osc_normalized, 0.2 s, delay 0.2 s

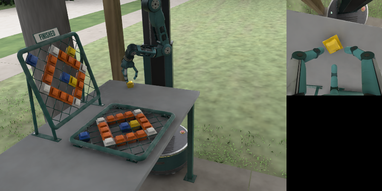R 147 -186 77, 0 1 -100, 58 81 1, 63, tips 0 -40 152, 35 20 153, -34 20 152. Base. Camera 1907 314 803, -88 -20 -43, -19 98 -7

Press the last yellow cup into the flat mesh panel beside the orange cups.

[0.000, 0.003, -0.022, 0.000, 0.000, 0.000, 0.14, 0.000, 0.000, 0.000, 0.000, 0.000, 0.000, 0.000, 0.000, 0.000, 0.000, 0.000, 0.000]
